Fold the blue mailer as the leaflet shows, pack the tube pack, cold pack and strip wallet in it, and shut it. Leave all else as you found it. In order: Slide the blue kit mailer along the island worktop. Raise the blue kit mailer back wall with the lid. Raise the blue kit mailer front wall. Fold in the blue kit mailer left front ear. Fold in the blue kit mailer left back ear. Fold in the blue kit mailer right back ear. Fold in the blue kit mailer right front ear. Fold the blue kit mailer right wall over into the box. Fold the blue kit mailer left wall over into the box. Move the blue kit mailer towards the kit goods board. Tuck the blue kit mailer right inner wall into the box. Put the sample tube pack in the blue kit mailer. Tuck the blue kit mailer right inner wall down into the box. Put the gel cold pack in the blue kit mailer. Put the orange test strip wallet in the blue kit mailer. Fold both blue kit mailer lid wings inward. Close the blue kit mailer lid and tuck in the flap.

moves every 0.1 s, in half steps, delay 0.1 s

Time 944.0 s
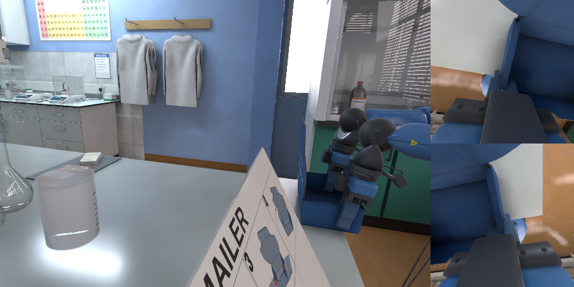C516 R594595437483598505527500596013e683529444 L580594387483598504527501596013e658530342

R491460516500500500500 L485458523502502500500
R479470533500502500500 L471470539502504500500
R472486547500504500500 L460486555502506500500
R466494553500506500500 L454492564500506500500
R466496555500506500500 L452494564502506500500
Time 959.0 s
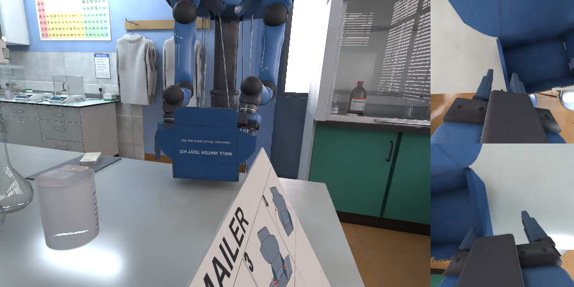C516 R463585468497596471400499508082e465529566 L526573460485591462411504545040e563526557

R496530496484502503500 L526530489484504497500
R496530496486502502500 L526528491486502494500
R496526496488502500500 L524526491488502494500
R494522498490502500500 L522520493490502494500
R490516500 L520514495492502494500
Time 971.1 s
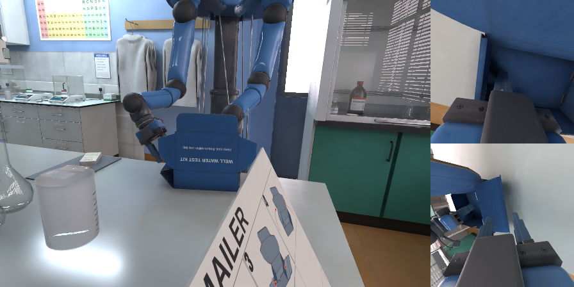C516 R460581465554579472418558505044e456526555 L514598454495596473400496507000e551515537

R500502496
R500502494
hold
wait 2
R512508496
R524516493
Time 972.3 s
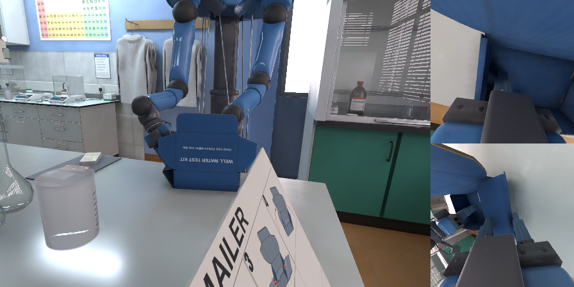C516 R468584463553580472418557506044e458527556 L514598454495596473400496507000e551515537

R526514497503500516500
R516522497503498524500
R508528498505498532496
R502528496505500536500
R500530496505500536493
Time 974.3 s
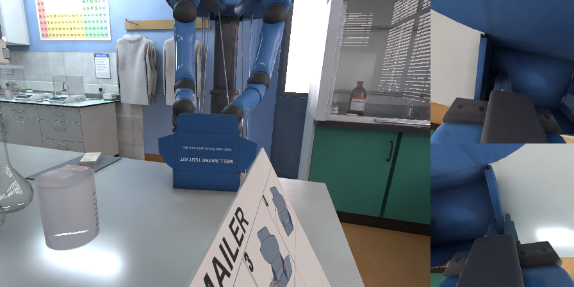C516 R471595463494598483400495507014e467525551 L514598454495596473400497507000e551515537

hold
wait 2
R500502496
R498502496500500510500
R496502496501500518500
R496502496503500524500
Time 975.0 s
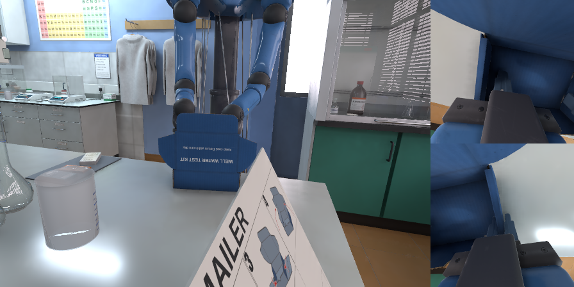C516 R470595463492598483400494507014e467525551 L514598454495596473400497507000e551515537

R494502496503500528500
R494506498503500530500
R494508498503500528500
R494506498503500522500
hold
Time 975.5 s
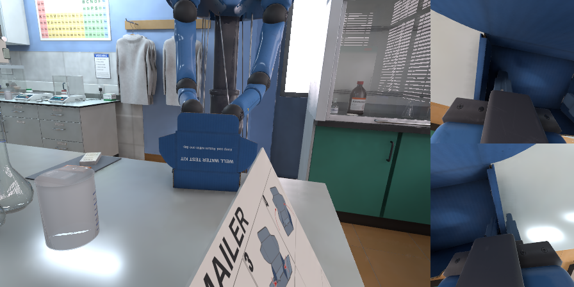C516 R470595463479596484402480507020e469525550 L514598454495596473400497507000e551515537

R498506498500500508500
R500508498500500500500
R502506498500500488500
R504504498499500480500
R504502498499500480500
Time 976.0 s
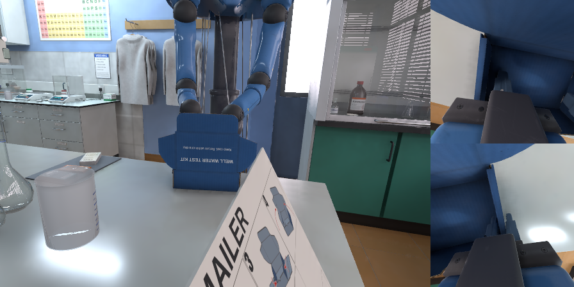C516 R470595463485597483401486507017e468525551 L514598454495596473400497507000e551515537

R504502496499500484500
R502502496500500492500
hold
hold
R498502496500502502521
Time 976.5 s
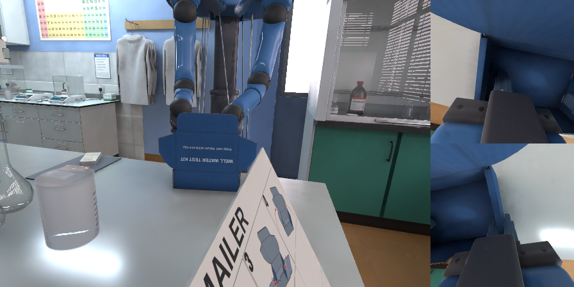C516 R471595463499598482400500507013e466526552 L514598454495596473400496507000e551515537

hold
R500502496500500500500
hold
hold
hold
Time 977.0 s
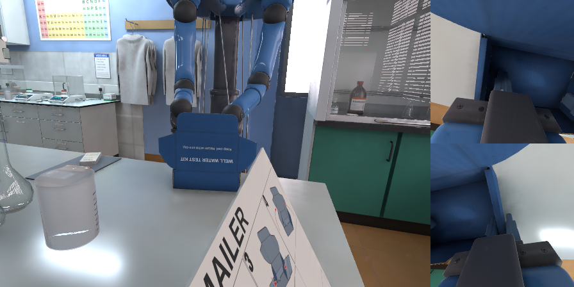C516 R471595463498598482400500507033e466526552 L514598454495596473400496507000e551515537

hold
hold
R498488498
R498470498
R500448498 L502514502
R498432500502500500540 L500508502
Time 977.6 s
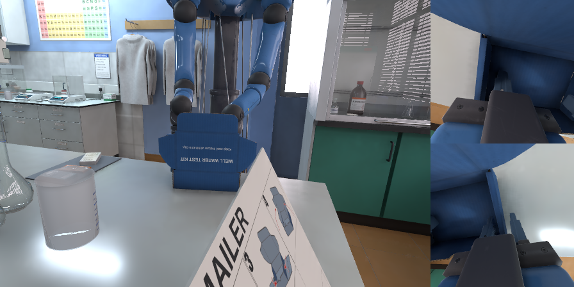C516 R471590463498598482400500507034e466526553 L514598454495596473400496507000e551515537

R484432505502498500540 L500490504
R464442511502498500540 L498466506
R433466524504494500540 L498440506
R403488537506492500532 L500430510500502500536
R391500542506490502500 L506428512498512496500
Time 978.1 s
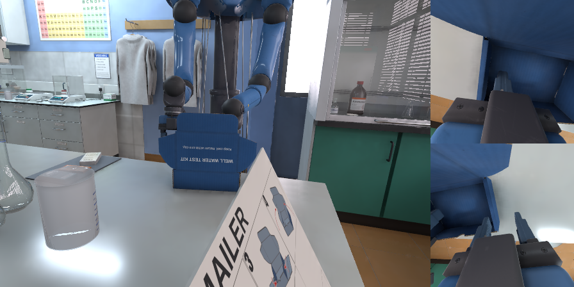C516 R460576467499599484400500504068e463527556 L514589455494596473400496507000e553518542

R389502540506490502500 L516428511494524492500
R391502540508490502500 L528426513492538490500
R391502540508490502500 L539426517490548488500
R391502540506492502500 L543424517488554486500
R391502540506492502500 L541424519487554484500
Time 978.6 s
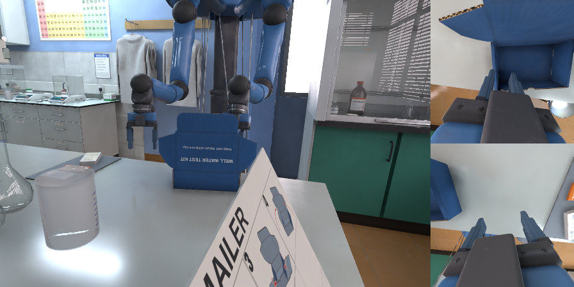C516 R433576477500599490400500495078e458527559 L520570458493595469406504534036e557522549

R389502540506490502500 L541424519489554484500
R389502540506490502500 L541424519490554486500
R389502540506490502500 L541422517488554486500
R389500538506490502500 L541424519490554486500
R389500540506490502500 L539430517490550486500
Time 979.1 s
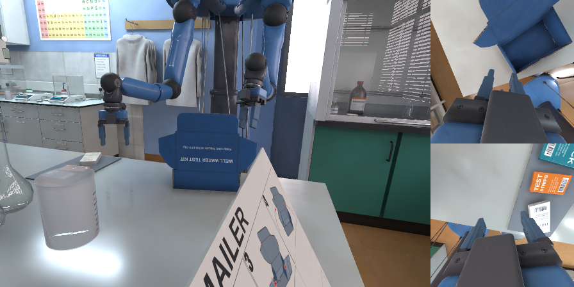C516 R400577490501600495401500485078e446525556 L532547463486591462440523577036e564525555

R393504540506492504500 L532440513490544488500
R409520533506492504500 L520460509494530492500
R429534524504494502500 L510480504498514496500
R460538513 L504494500
R486534502502500502500 L502498500
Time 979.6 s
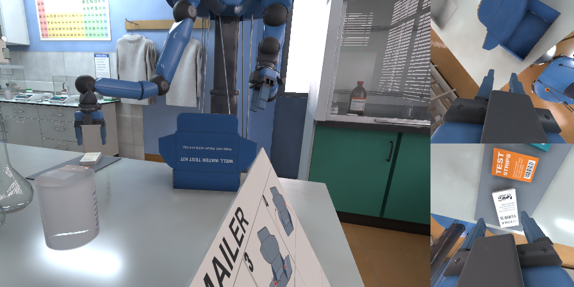C516 R377581499501600500402501478078e436521553 L538535466482590461465531588036e565525554

R500520500
hold
hold
hold
hold
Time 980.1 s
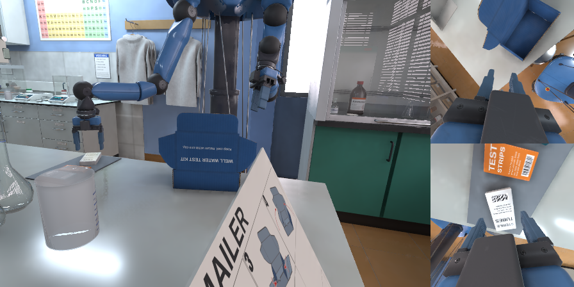C516 R376585499500600501402500478078e435521552 L538535466482590461465531588036e565525554

hold
R500500502
hold
R500498502
hold
